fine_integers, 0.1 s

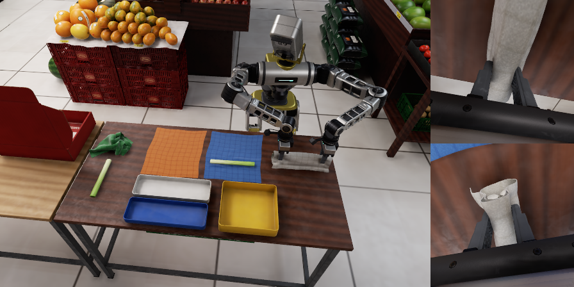R 446 -43 73, 0 1 -100, -100 9 0, 29. L 464 162 73, 0 0 -100, -100 9 0, 29. Base. Camera 1411 -358 1159, -69 -1 -72, -1 100 0
44557,-4262,7321,-21175,23156,60,2866,46390,16208,7283,21188,-23176,51,2887,0,0,0

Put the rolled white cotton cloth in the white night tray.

44557,-4358,8321,-21159,23198,13,1988,46389,16306,8283,21171,-23208,25,1949,3,-11,0
